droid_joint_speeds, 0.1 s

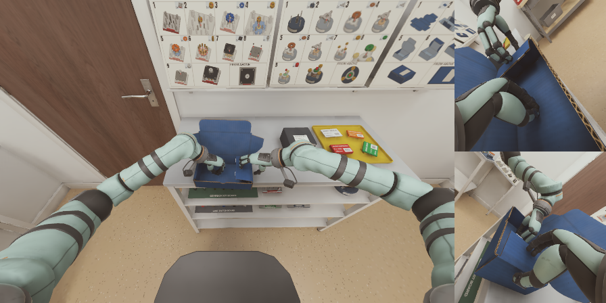R joints 46 57 -54 114 85 -41 -4, 436 -82 69, 15 25 -96, 33 90 29, 45, tips 13 11 104, 18 69 105, 3 68 105. L joints 45 32 -43 95 90 -79 -6, 457 43 14, 1 0 -100, -19 98 0, 0, tips 12 -35 103, 17 -42 104, 3 -43 104. Torso joints 284. Base. Head 0 45. Camera 115 0 549, 65 0 -76, 0 -100 0

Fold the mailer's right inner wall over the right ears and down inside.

[0.25, -0.11, -0.08, -0.37, 1.14, -0.48, -0.97, 0.45, 0.000, 0.000, 0.000, 0.000, 0.000, 0.000, 0.000, 0.000, 0.000, 0.00, 0.00, 0.00, 0.00, 0.00, 0.00, 0.00, 1.00, 0.000, 0.000, 0.000, 0.000, 0.000, 0.000, 0.000, 0.000, 0.000, 0.000, 0.000, 0.000, 0.00, 0.00, 0.00]
